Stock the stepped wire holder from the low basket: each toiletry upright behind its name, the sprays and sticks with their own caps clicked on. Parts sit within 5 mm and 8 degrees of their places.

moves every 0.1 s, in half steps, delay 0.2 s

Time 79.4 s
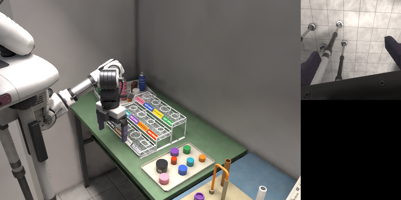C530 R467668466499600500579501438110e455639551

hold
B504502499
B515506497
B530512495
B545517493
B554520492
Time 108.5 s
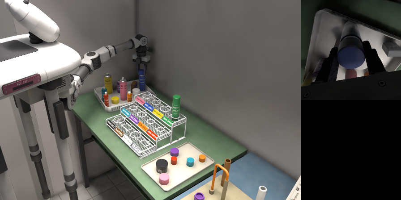C530 R487711689500600500587500451040e418661630

R500528500
hold
R500518500
hold
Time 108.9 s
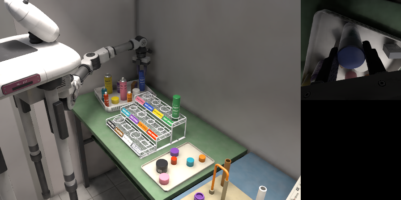C530 R487712689500600500587500451040e418662631

hold
R500500500
R500478500
R500438500
R500402496
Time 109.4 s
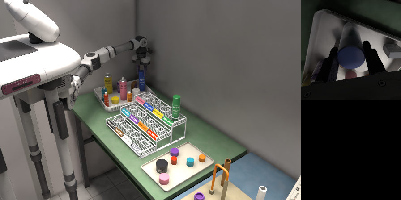C530 R487712689500600500587500451040e418661630

R504394479500502500500
R511408460500504500500
R517428431500506500500
R523444406500508500500
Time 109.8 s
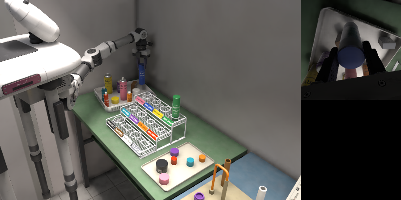C530 R488695687500600500587500450040e419652628

R524456393499510502500
R526460389499510502500
R526460389500510500500
R526460389498512499500
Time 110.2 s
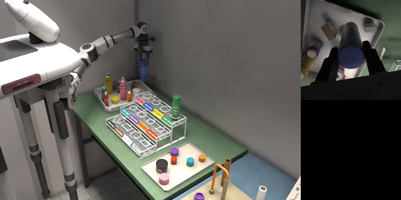C530 R492683669500600501584501446040e413646628

R526458389497512501500
R528462390497512501500
R529470389500514500500
R528482386500514500500
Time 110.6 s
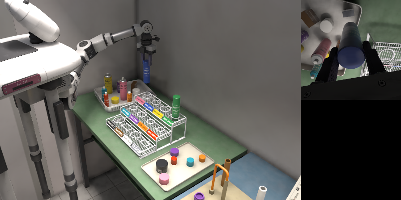C530 R497675647500600500579500439040e413642626

R528490383500514500500
R529492384497512501500
R528492386497512501500
R527494388500510500500
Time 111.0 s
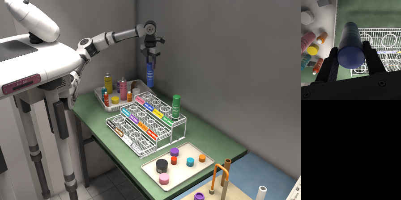C530 R503672624500600501573501432040e416639625

R525504395500510500500
R523516410
R516530440497504501500
R508536468
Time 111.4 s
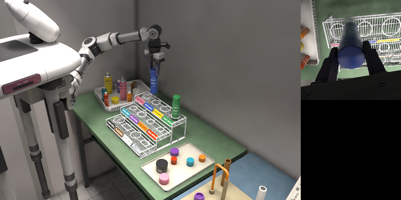C530 R508671602500600501568500427040e424638622

R502526489
hold
R499500502
hold
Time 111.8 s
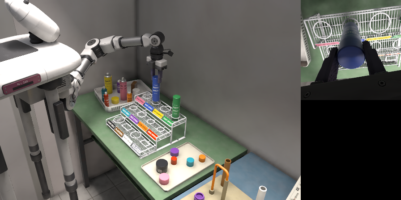C530 R510677596500600500568500426040e425640622

hold
R502508501
R502516501
R502530501
R500538500501500498500
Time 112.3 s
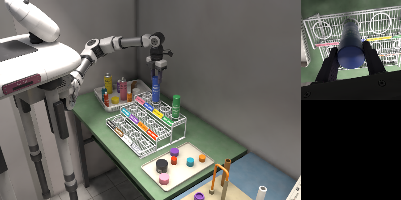C530 R510678596500600500568500426040e425641623

R500538500
R500528500
hold
R500504500
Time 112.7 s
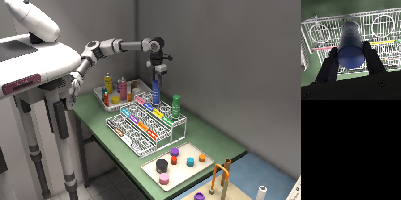C530 R510685596500600500567500426040e425644624

hold
hold
R500502500500500500513
hold
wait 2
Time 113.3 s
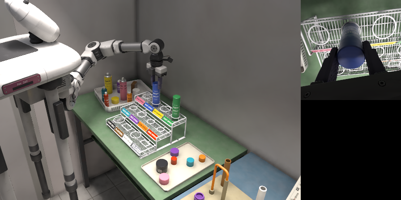C530 R510686596500600500567500426041e425644624

hold
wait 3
R500482500
R499462497
R497440479
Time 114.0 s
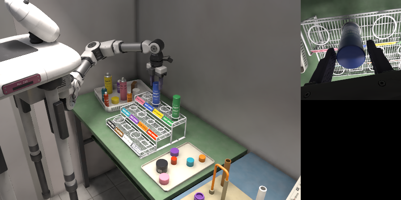C530 R510686596500600500567500426053e425644624

R491432457
R484448427
R482474404499500502511
R483508391
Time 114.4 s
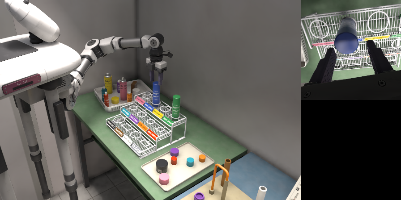C530 R509674591501600500568500426053e426637621

R488530391
R493548394e535496482
R496554396e543502480
R500556397e563530482
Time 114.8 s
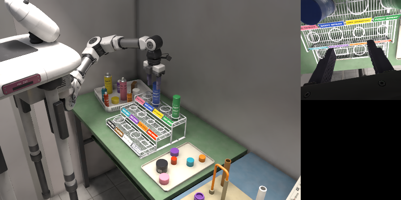C530 R506676570500600500568500426064e432635617

R505554397e573540477
R509556398
R511554399
R514554398
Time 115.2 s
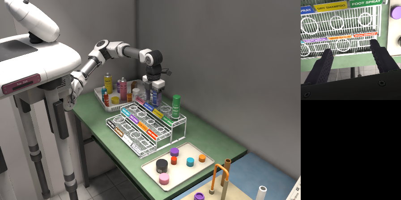C530 R506687549500600500568500426064e445641612

R516554399
R518554398
R518554398
R519554397
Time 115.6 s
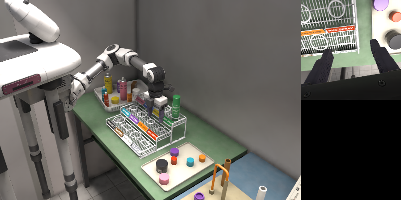C530 R509698529500600501568500426064e459643602

R520554399
R520554399
R518554398
R517554397
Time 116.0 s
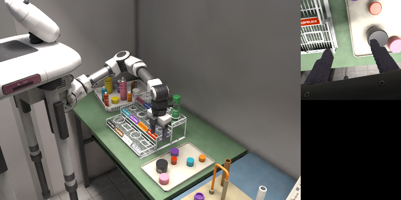C530 R513709508500600501567501426064e472647587

R516554399
R513554402498500499500
R510554412
R506550440
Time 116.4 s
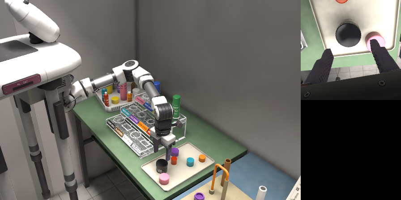C530 R516721488500600501567501426064e481653569

R504544472
R503526492
hold
hold
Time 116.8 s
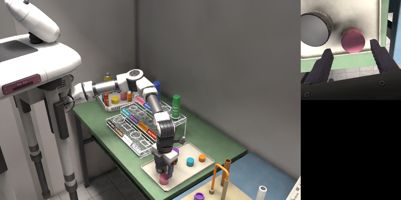C530 R517730477500600501567500426064e484658561

hold
R500508500499500502494
R503518499
R503534499
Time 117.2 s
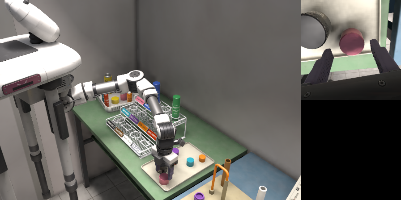C530 R517731477500600500567500426064e484659561

R501542498
R500540500
R500528500
R500514500
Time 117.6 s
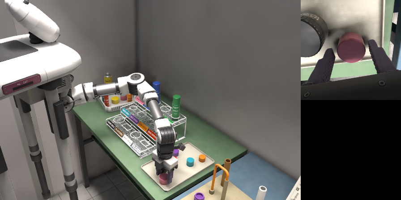C530 R517739477499600500567501426058e485663561

hold
hold
R500500500500500500473
hold
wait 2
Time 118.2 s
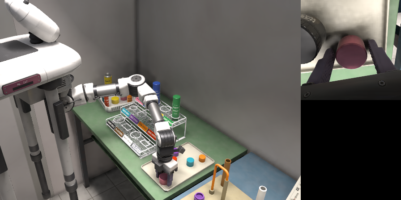C530 R517740477500600500567500426058e485664561

hold
hold
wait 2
R500480500
R501460503
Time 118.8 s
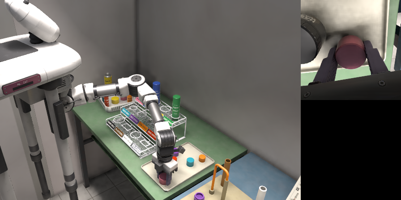C530 R517740477500600500567500426044e485664561

R496432510
R491418525
R481424554
R471444585
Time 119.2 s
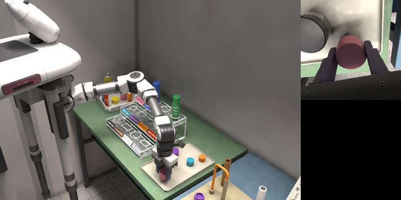C530 R516729479500600500567500426044e483658564

R463460604
R463466609
R462470611502500501500
R462470611
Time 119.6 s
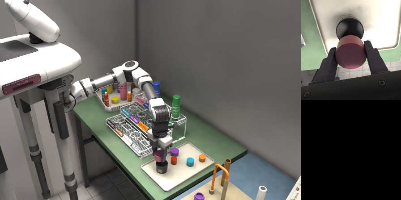C530 R510719497500600499567500426044e475651582

R462472611
R462476611
R461480612502500501500
R463480613
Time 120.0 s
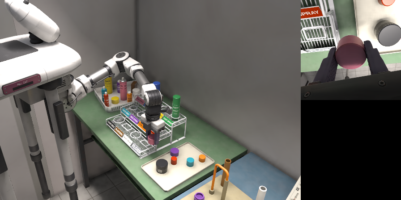C530 R503713519500600499567500426044e461647601

R463480613
R462482611
R462482611
R463482613
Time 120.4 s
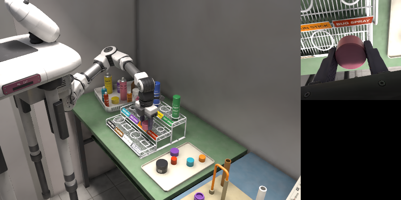C530 R495709542500600500567500426044e442647617

R463482613
R464482612
R462480611
R462480611
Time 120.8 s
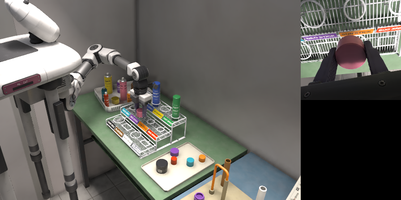C530 R488705565500600499567500426044e421649627

R462480611
R464482612e407506510
R463480613
R464480612503500499500
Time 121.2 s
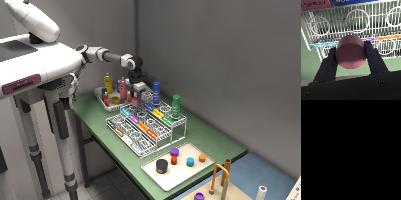C530 R481701587500600499567500426044e401651631

R464480612
R464482612
R463480613e441500492
R464480612e444474484
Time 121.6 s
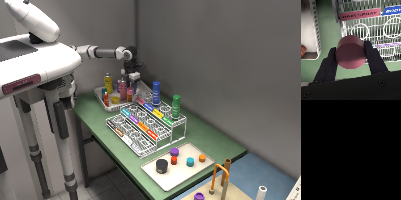C530 R473697610500600500567500426044e386654631

R464480612e454470483
R464480612e465484488
R464480612
R464482612
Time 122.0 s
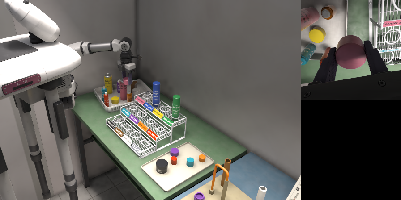C530 R466693632500600500567500426044e376650628

R466494604
R470510590
R481528561
R490536531
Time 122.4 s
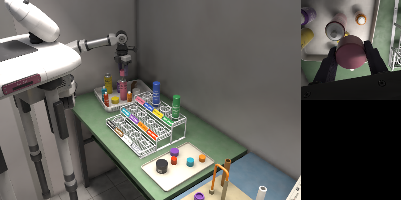C530 R459692653500600499567500426044e373652628

R498528511
hold
hold
hold
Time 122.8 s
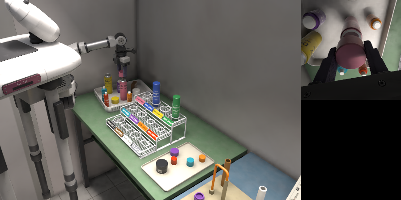C530 R458698657500600500567500426044e372655628

hold
R503508499
R503518499
R503528499
R502532501
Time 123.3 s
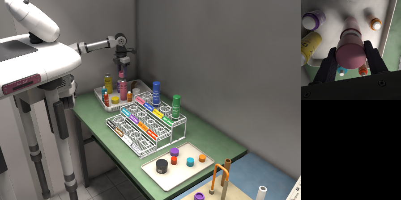C530 R458699657500600500567500426044e373655629

R499528502
R499524502
R500520500
R501522498
